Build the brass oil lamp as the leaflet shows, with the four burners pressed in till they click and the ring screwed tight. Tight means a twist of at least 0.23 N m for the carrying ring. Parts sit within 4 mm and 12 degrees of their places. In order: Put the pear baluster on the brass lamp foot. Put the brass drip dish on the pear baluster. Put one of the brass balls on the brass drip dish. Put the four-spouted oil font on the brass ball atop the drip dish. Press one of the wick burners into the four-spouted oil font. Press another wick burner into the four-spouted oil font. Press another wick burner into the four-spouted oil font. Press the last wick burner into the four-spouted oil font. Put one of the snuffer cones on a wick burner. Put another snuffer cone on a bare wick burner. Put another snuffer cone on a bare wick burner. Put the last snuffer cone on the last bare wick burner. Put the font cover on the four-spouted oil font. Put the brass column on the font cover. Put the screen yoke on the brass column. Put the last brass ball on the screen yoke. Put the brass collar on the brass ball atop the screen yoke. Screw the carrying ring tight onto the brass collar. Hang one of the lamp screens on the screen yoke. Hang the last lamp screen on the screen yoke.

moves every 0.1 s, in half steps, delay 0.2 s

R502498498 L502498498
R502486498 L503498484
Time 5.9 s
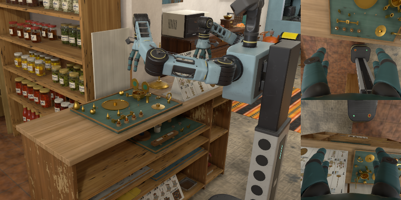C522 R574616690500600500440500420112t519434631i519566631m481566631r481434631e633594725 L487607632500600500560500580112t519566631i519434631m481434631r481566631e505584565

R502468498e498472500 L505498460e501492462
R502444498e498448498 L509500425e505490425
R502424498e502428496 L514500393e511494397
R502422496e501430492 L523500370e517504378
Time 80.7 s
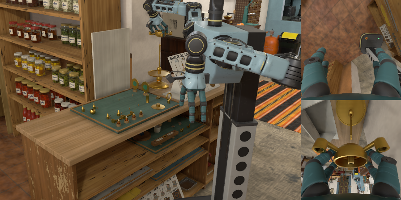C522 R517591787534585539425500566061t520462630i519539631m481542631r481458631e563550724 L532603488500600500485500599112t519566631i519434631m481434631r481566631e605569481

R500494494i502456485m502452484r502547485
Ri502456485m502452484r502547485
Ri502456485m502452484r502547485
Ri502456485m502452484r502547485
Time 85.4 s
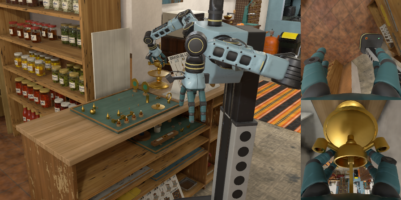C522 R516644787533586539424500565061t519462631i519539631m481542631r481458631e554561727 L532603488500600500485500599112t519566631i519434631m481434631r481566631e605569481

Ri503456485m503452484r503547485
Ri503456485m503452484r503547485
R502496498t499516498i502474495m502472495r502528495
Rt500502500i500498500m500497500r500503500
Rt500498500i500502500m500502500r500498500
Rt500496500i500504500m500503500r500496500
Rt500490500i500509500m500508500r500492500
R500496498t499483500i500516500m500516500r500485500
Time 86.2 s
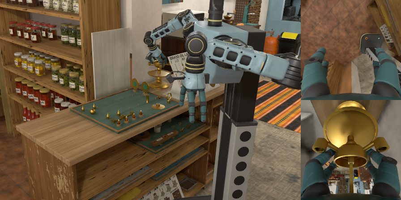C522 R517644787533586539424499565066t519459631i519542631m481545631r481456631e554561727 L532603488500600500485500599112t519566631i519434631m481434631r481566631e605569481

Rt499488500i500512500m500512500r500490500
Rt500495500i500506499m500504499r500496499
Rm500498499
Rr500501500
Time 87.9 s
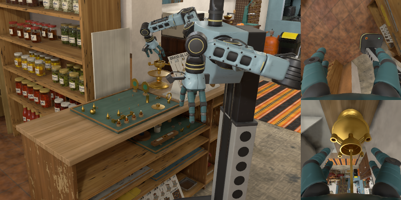C522 R510629780532586539424499565094t519445631i519555631m481555631r481445631e558558726 L532604487500600500485500599112t519566631i519434631m481434631r481566631e605569481

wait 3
R502500500
hold
hold
R495488480496496504500t500511500i500488500m500489500r500511500
R489482457490492507500t500512500i500487500m500488500r500512500
R480484419487486511500t500512500i500487500m500488500r500511500e536488495
R478496389485482511500t500512500i500488500m500488500r500511500
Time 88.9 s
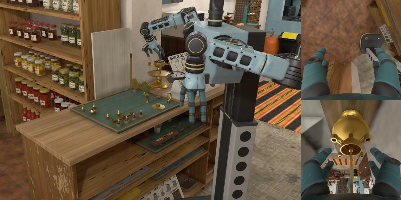C522 R510628778531587538423499564078t519453631i519547631m481548631r481452631e559557726 L532603488500600500485500599112t519566631i519434631m481434631r481566631e605569481

R476512367483478511500t500512500i500488500m500488500r500512500
R478526359483476511500t500511500i500489500m500488500r500512500
R478538357483474509500t500505500i500495500m500495500r500505500
R480544359482472507500t500503500i500496500m500495500r500505500
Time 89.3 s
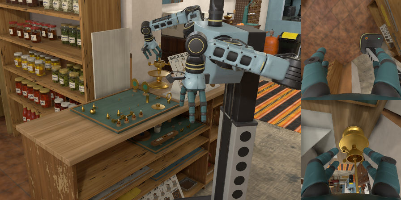C522 R505629759521592534416499555050t519467631i519534631m481534631r481465631e565555725 L532603487500600500485500599112t519566631i519434631m481434631r481566631e605569481

R480552361482468507500t500506499i500490499m500490499r500510499
R482554361484464505500t500501500i500498500m500498500r500503500
R482556361484462505500e478518506
R480554359486460503500e469526508
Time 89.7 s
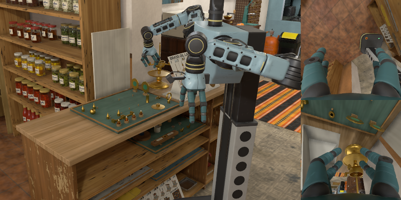C522 R501637737512595529408499540038t519473631i519527631m481527631r481473631e565554725 L532603487500600500485500599112t519566631i519434631m481434631r481566631e605569481

R478550359488460503500
R478546357492462501500
R478542357496468500500
R478538357498472500500
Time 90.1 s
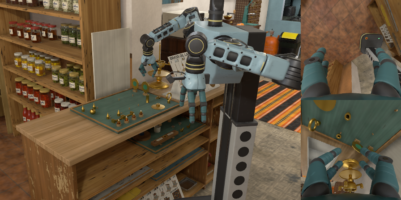C522 R498645714505597526402500519042t519471631i519529631m481530631r481471631e559559727 L532604487500600500485500599112t519566631i519434631m481434631r481566631e605569481

R478536357500476500500
R478534357500478500500
R480536357502480500500
R480538357504482502500
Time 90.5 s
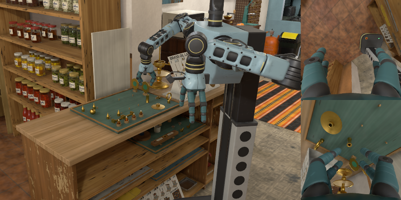C522 R493651692502596526400500505042t519471631i519529631m481530631r481471631e543569726 L532604487500600500485500599112t519566631i519434631m481434631r481566631e605569481

R480540357506484502500e379596439
R480544359506486502500
R481548371508488501500
R484550387510488501500
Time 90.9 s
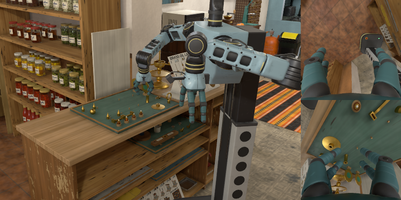C522 R489658669499596529400500495042t519471631i519529631m481530631r481471631e524585718 L532603487500600500485500599112t519566631i519434631m481434631r481566631e605569481

R488548419510490501500
R494540450508492503500
R498528478
R501514492502498502500
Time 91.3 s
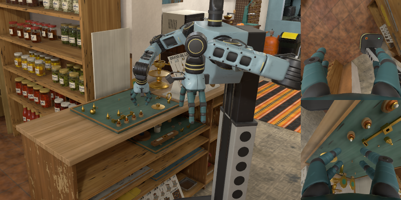C522 R487665654497594535401501490042t519471631i519529631m481530631r481471631e512596705 L532604487500600500485500599112t519566631i519434631m481434631r481566631e605569481

hold
hold
hold
hold
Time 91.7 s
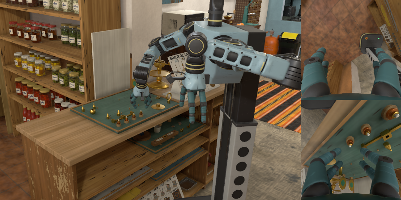C522 R487667653496593536401500489042t519471631i519529631m481530631r481471631e511598704 L532604487500600500485500599112t519566631i519434631m481434631r481566631e605569481

hold
R500500504
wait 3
R502500502
hold
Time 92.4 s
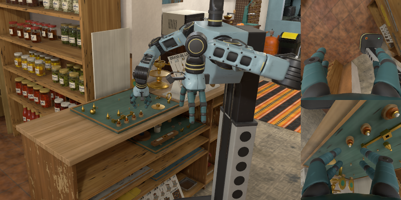C522 R486667653496593536401500489042t519471631i519529631m481530631r481471631e512598704 L532604487500600500485500599112t519566631i519434631m481434631r481566631e605569481

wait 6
R502512504t500505500i500495500m500495500r500505500
R504526506498500500500
R505540508t500505500i500495500m500495500r500506500
R505546510t500501500i500499500m500498500r500502500
R503540510t500508498i500488497m500487497r500513497
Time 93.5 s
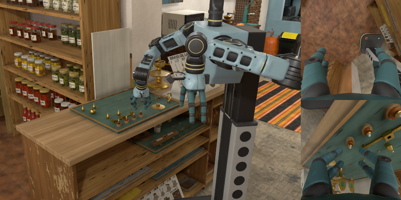C522 R487671654496593536401500489033t519475631i519525631m481526631r481475631e512599704 L532604487500600500485500599112t519566631i519434631m481434631r481566631e605569481

R501530508t500502500i500498500m500497500r500502500
R500518506t500508498i500489497m500489497r500512496
Rt500498501i500503501m500503501r500496501
Rm500504501
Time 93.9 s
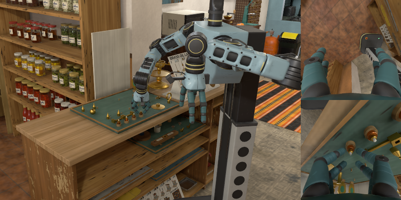C522 R487676655496593536401500489024t519480630i519519630m481519630r481482630e513600703 L532604487500600500485500599112t519566631i519434631m481434631r481566631e605569481

hold
hold
hold
Rt500512500i500489500m500489500r500511500
hold
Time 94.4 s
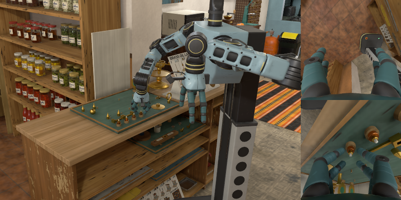C522 R487677655496593535401500489027t519478631i519522631m481522631r481479631e513600703 L532604487500600500485500599112t519566631i519434631m481434631r481566631e605569481

Rt500503499i500496499m500495499r500505499
Rt500511494i500482492m500483492r500517492
Rt500521488i500467481m500471482r500530482
Rt500527484i500460472m500465474r500535474
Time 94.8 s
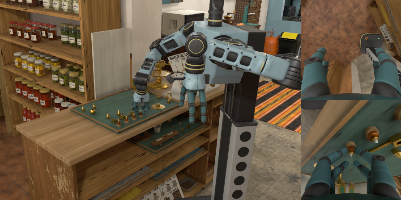C522 R487677655496593535401500489015t519485632i519516632m481513631r481487631e513600703 L532604487500600500485500599112t519566631i519434631m481434631r481566631e605569481

Rm500471478r500529477
Rt499526485i500460472m500471478r500529477
hold
hold
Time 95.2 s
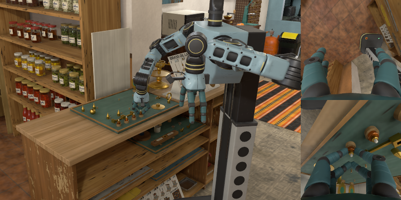C522 R487677655496593535401500489011t519487629i519514630m481505627r481496627e513600703 L532604487500600500485500599112t519566631i519434631m481434631r481566631e605569481

hold
hold
R502498502
R502494502
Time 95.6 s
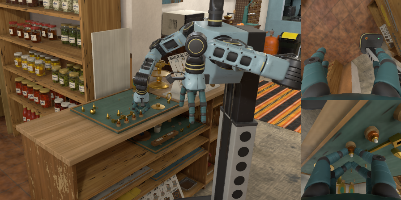C522 R487677655496593535401500489011t518487629i519514630m481505627r481496627e513600703 L532604487500600500485500599112t519566631i519434631m481434631r481566631e605569481

R502488502
R502482502
R502476500
R502466500t501525486i499460471
R502460500
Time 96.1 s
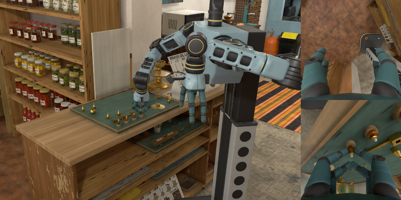C522 R487675655496593535401500489011t518487629i519514630m481505627r481496627e513600704 L532604487500600500485500599112t519566631i519434631m481434631r481566631e605569481

R500456502e495480508
R500460502
R502468502
R502478502
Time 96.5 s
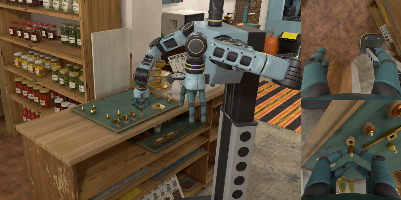C522 R487669655496594535401500489011t519487629i519514630m481505627r481496627e513597705 L532604487500600500485500599112t519566631i519434631m481434631r481566631e605569481

R502488502
hold
hold
hold
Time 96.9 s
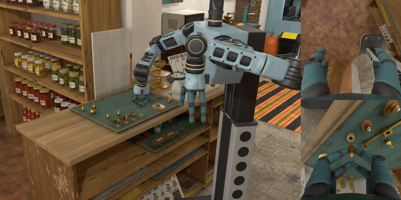C522 R487665655496594535401500489011t519487629i519514630m481505627r481496627e513596706 L532604487500600500485500599112t519566631i519434631m481434631r481566631e605569481

R501478512500496500500
R498456528500494502500i499459470
R494434559500492502500
R492422587500492502500
R490418609500494500500
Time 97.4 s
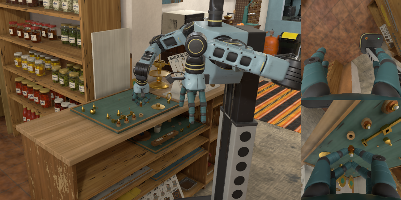C522 R487661657495593535401500487011t519487629i519514630m481505627r481496627e515592709 L532604487500600500485500599112t519566631i519434631m481434631r481566631e605569481

R491416619500494500500
R491418625500494500500
R491418625502494500500
R491418625502494500500
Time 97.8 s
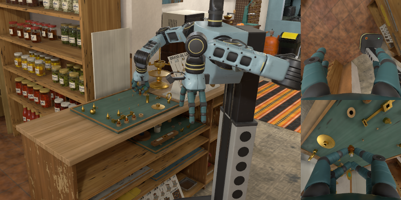C522 R485650671493594534401499483011t519487629i519514630m481505627r481496627e524583718 L532604487500600500485500599112t519566631i519434631m481434631r481566631e605569481

R493418625502494500500
R495418627500494502500
R497420627500494502500
R499420628502494502500e593460505
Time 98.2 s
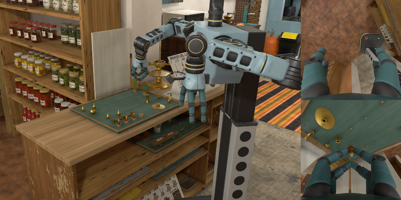C522 R483635694492594534402499479011t519487629i519514630m481505627r481496627e545568727 L532604487500600500485500599112t519566631i519434631m481434631r481566631e605569481

R499422628502494502500e578470498
R501424628
R503426628500496500500t500525487i499459469
R507426630500494500500
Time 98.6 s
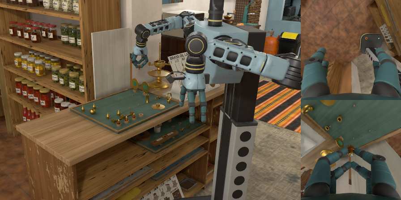C522 R483623714490594534403498476011t519487629i519514630m481505627r481496627e559562727 L532604487500600500485500599112t519566631i519434631m481434631r481566631e605569481

R512428632502494500500
R514432633502494502500
R518438633502494502500
R522444635502494502500e522502496
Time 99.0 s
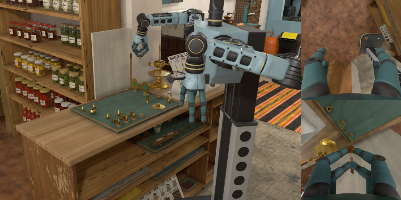C522 R484611735489594533404498473011t519487630i519514630m481505627r481496627e566559726 L532604487500600500485500599112t519566631i519434631m481434631r481566631e605569481

R528450638502494502500
R534460638502494502500
R538472640502494502500
R546488639502494500500
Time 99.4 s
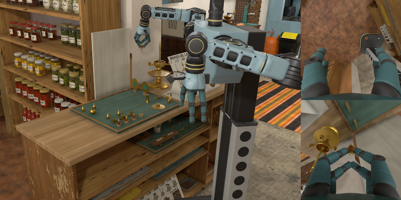C522 R487603754487594532405497470011t519487630i519514630m481505627r481496627e569559725 L532604487500600500485500599112t519566631i519434631m481434631r481566631e605569481

R552504637502494500500
R560524632
R563542626502496502500
R565560616504496502500
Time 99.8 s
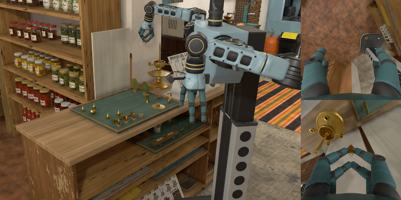C522 R493600776485594531406496466011t519487630i519514630m481505627r481496627e569559725 L532603487500600500485500599112t519566631i519434631m481434631r481566631e605569481

R566576603504496500500
R565592592504496500500
R564602580
R555608564
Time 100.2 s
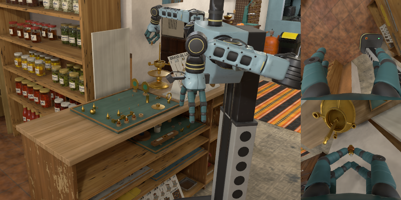C522 R505610798484594531407496464011t519487630i519514630m481505627r481496627e567562726 L532603488500600500485500599112t519566631i519434631m481434631r481566631e605569481

R546604549
R530586530
R519562517
R508536505
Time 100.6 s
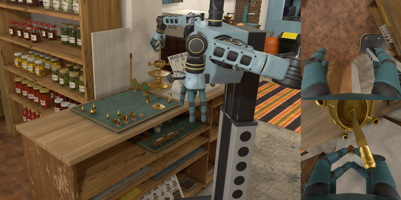C522 R513625807483593531407496463011t519487630i519514630m481505627r481496627e564566727 L532603488500600500485500599112t519566631i519434631m481434631r481566631e605569481

R504516502
hold
R500500498
hold
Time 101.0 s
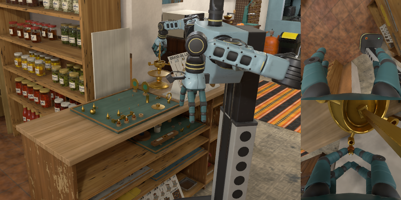C522 R515633810484593532407496463011t519487630i519514630m481505627r481496627e562568727 L532603488500600500485500599112t519566631i519434631m481434631r481566631e605569481

hold
hold
hold
R500498494
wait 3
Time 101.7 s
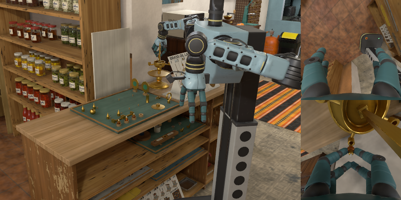C522 R515634810484593532407496463011t519487630i519514630m481505627r481496627e562568727 L532603488500600500485500599112t519566631i519434631m481434631r481566631e605569481

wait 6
R500500498500500498500
R498502498502500496500
R498506498
R500510498
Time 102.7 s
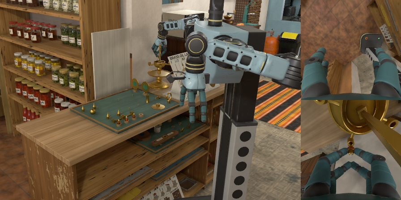C522 R515634809484593532407497463011t519487630i519514630m481505627r481496627e562568727 L532603488500600500485500599112t519566631i519434631m481434631r481566631e605569481

R500512498t499525487i500459468
R502512498
R502514498
R502514498
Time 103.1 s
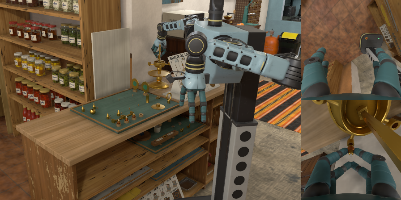C522 R515635809485593533407498463011t519487630i519514630m481505627r481496627e561569727 L532603488500600500485500599112t519566631i519434631m481434631r481566631e605569481

R500514498
R500514498
R500512498
R502510498
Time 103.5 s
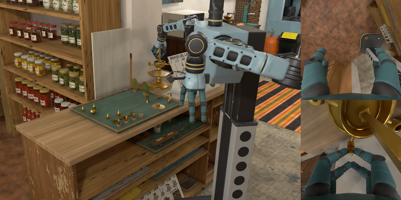C522 R515638809485593533407498463011t518486630i519513630m481505627r481496627e561569727 L532603488500600500485500599112t519566631i519434631m481434631r481566631e605569481

hold
hold
R500504498
hold
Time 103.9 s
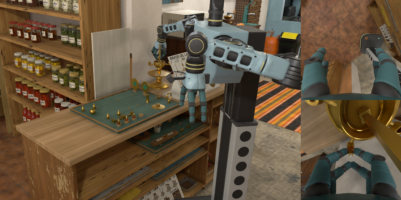C522 R515639809485593533407498463011t518486630i519513630m481505627r481496627e560570727 L532603487500600500485500599112t519566631i519434631m481434631r481566631e605569481

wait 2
R500500498
R500496498
R500494498
R500492496
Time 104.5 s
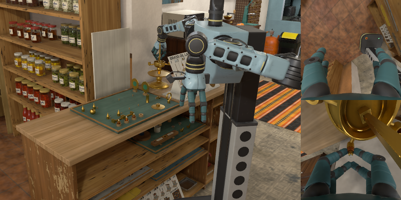C522 R515639809485593533407498463011t518486630i519513630m481505627r481496627e560570727 L532603487500600500485500599112t519566631i519434631m481434631r481566631e605569481

R500492498500500500500
Rt501526487i499460469
hold
hold
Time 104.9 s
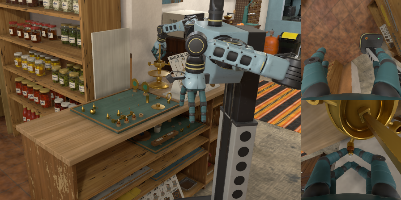C522 R515638809486593533407499463011t518486630i519513630m481505627r481496627e561569727 L532603488500600500485500599112t519566631i519434631m481434631r481566631e605569481

R500496498
R500494498
hold
hold
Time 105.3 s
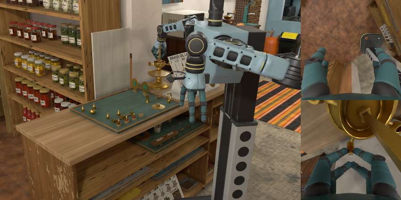C522 R515638809486593533407499463011t519486630i519513630m481505627r481496627e561569727 L532603488500600500485500599112t519566631i519434631m481434631r481566631e605569481

hold
R502498498t500514495i499477488m500484491r500516491
R502500498t499500500i500499500m500501500r500501500
Rt500498500i500502500m500502500r500498500
Rt500496500i500504500m500504500r500496500
R500498498t500490500i500510500m500512501r500487501
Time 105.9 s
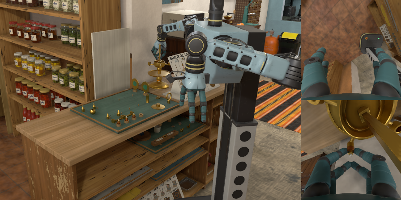C522 R515638809486593533407499463015t519484631i519515630m481508628r481494628e561569727 L532603488500600500485500599112t519566631i519434631m481434631r481566631e605569481

R500492498t500485500i500516500m500518503r500481503
R502474498t500490500i500511501m500517503r500482503
R504452498m500512502r500488502
R506420496r500493501
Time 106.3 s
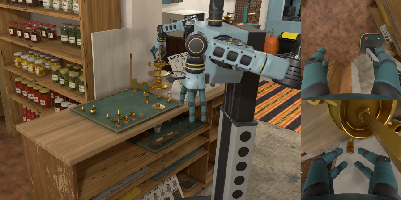C522 R514638809486593533407498463038t519472631i519526631m481520629r481480630e561569727 L532603488500600500485500599112t519566631i519434631m481434631r481566631e605569481

R505392490
R502370476500502500500
R497362460498502498500m500501500
R492364440
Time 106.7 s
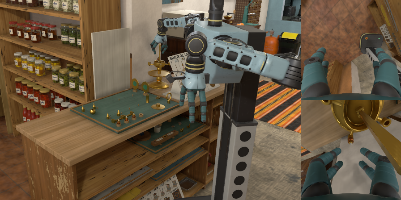C522 R515623808486594532407498463043t519470631i519529631m481529631r481471631e565565727 L532603488500600500485500599112t519566631i519434631m481434631r481566631e605569481

R484372423498502498500e543470487
R475388406498502498500e543472485
R468404390496502498500
R461430377496504498500
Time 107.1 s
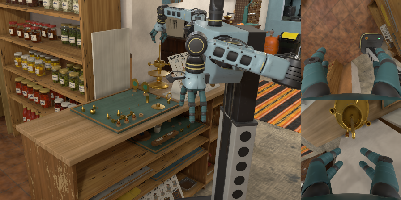C522 R513602797487594532407499464043t519470631i519530631m481529631r481471631e572559725 L532603487500600500485500599112t519566631i519434631m481434631r481566631e605569481

R456454367
R454480361494502498500
R451500357494502498500
R453518357494502498500
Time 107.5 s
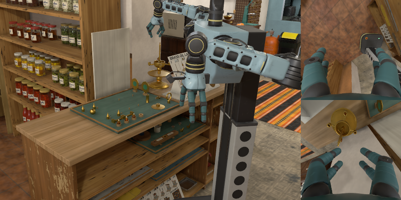C522 R506593777488594531406499466043t519470631i519530631m481529631r481471631e577556722 L532603487500600500485500599112t519566631i519434631m481434631r481566631e605569481

R453532357494502498500
R458544359
R458552361494502498500
R460558363
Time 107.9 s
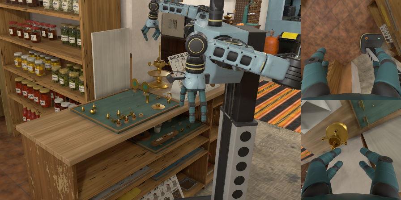C522 R498597755489595530406500467043t519470631i519530631m481529631r481471631e578555722 L532603487500600500485500599112t519566631i519434631m481434631r481566631e605569481

R462562364494502498500
R464566366e457516515
R468570366494500498500
R468572366494500498500
